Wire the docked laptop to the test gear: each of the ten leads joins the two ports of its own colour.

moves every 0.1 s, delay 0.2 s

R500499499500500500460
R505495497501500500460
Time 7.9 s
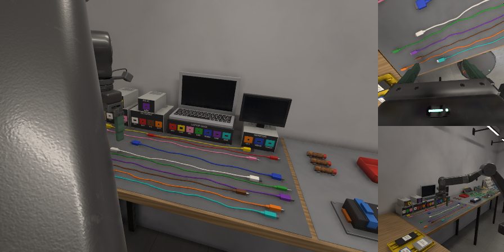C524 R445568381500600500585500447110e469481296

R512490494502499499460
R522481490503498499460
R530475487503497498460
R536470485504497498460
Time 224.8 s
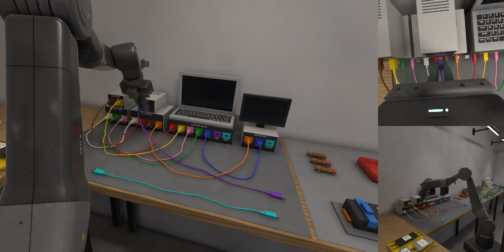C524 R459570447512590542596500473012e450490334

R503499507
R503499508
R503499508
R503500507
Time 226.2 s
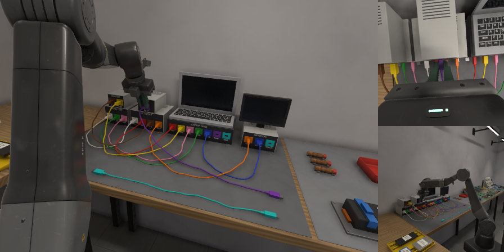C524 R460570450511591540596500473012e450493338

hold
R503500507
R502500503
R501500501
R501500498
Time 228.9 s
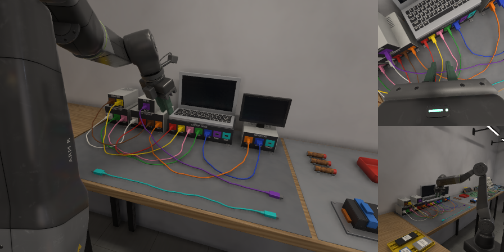C524 R492561411529590532573501432024e458481306

R545501465499518499500
R545500465499518499500
R545500465500518500500
R545501465500518500500
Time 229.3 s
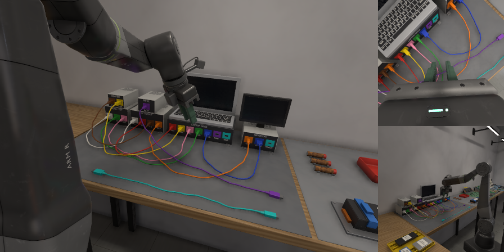C524 R509561398536590524555500416024e460480302

R545501466500518499500
R545501466499518499500
R545501466499517500500
R545501466500517500500
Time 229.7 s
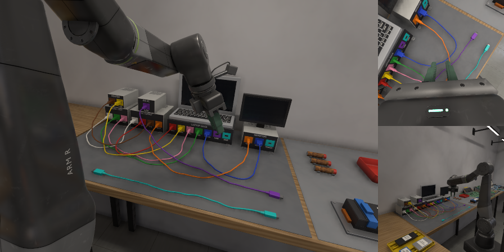C524 R530562383541590514530501405024e462480300

R544500466500518499500
R544500466499518499500
R541506469499518500500
R536516473500518500500
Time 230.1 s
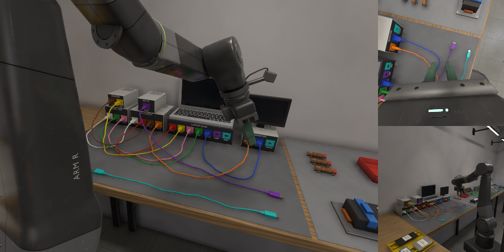C524 R552562367543590500500500400024e468481303

R527528480500518499500
R515538488500517499500
R506539495500514499500
R503529497500510500500
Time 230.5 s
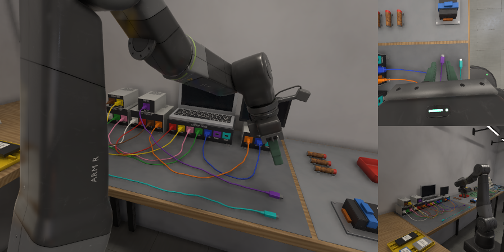C524 R564574359542590489474500404024e477483310

R501517498500505500500
hold
hold
R499499500500500500500
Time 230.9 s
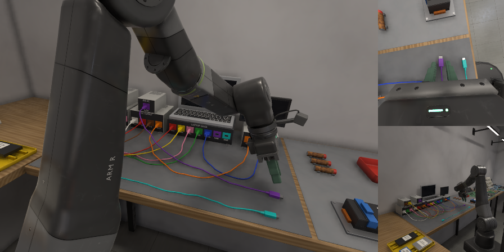C524 R565583358540590485464500407024e481485314

hold
R500504500500501500500
R500513500500503500500
R502521499500503500500
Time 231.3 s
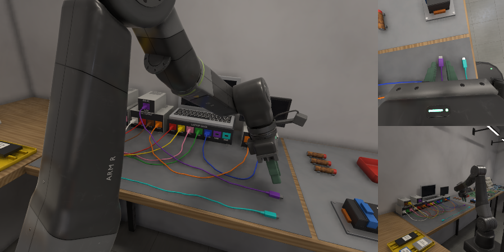C524 R565583358540590484464500407024e481486315

R503524498500502500500
R503522498
R501518499
R499511499
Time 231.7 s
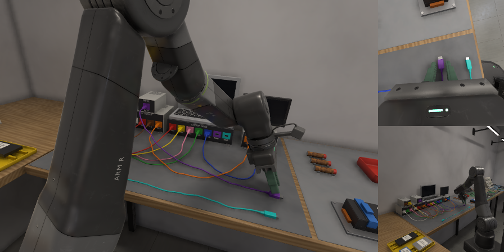C524 R567593358540590483461500408024e486488320

R499504499
hold
R499499500500500500476
hold
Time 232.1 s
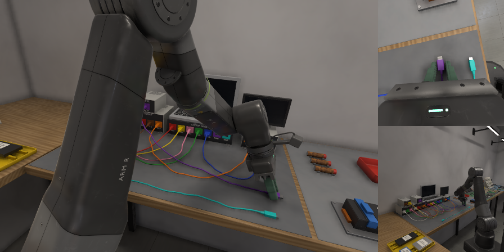C524 R567596358540590483461500408024e487489321

hold
R500499499
hold
hold
hold
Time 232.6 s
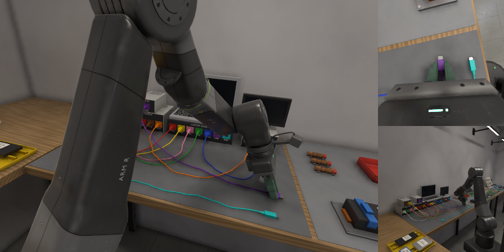C524 R567596358540590483461500408016e487489321

hold
hold
hold
R499499500
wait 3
R499490499500497499500
R498480500500493499500
R497471502500488500500
R496468507500484500500
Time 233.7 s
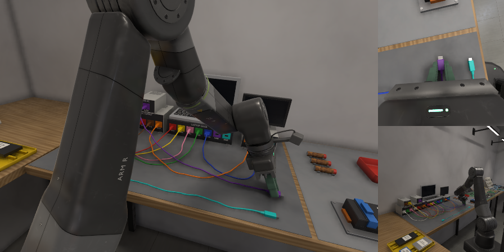C524 R567592358541590485466500406016e485487318

R491477514500483500500
R487488520500482500500
R485495525500482500500
R484497527500482500500
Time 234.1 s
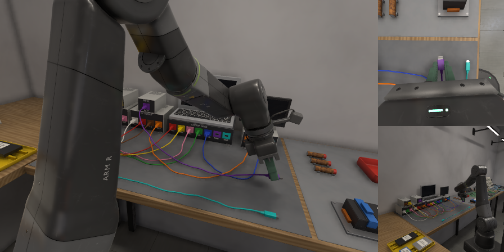C524 R563583364543590495490500400016e479484313

R483498527501481500500
R483498526501481500500
R484498526500482500500
R484498526500482501500
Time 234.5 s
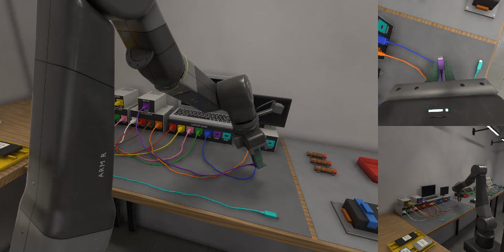C524 R556582375543590508519500402016e475484313

R484498527500481501500
R484498526500481500500
R484499527501482500500
R484498526501482500500
